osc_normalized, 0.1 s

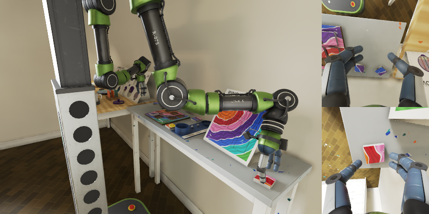R 369 -536 42, 10 -8 -99, 99 12 9, 62, tips 0 -40 145, 12 39 146, -12 39 146. L 393 419 131, 0 0 -100, 1 100 0, 56, tips 0 37 145, 12 -36 146, -12 -36 146. Base. Camera -198 -737 420, 53 79 -30, 83 -56 0

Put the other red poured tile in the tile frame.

[-0.003, 0.001, -0.001, 0.000, 0.000, 0.000, 0.01, 0.000, 0.000, 0.000, 0.000, 0.000, 0.000, 0.000, 0.000, 0.000, -0.002, 0.002, 0.000, 0.000, 0.000, 0.000, 0.12, 0.000, 0.000, 0.000, 0.000, 0.000, 0.000, 0.000, 0.000, 0.000, 0.000, 0.000, 0.000]
